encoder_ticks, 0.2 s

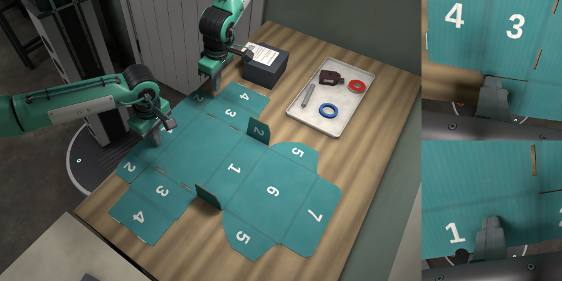R joints 41 24 -82 99 43 -83 62, 436 -45 805, 2 1 -100, 21 -98 -1, 0. L joints 62 46 -106 113 55 -66 90, 420 199 839, 0 -1 -100, 21 -98 1, 0. Torso joints 787. Base. Camera 923 -278 1502, -44 40 -81, 68 74 -1
2513,2324,1115,3177,2538,1102,2754,0,2756,2571,839,3332,2677,1300,3067,0,787,0,0,2048

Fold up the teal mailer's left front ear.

2504,2320,1110,3157,2532,1118,2747,0,2733,2604,805,3359,2626,1328,3090,0,787,0,0,2048
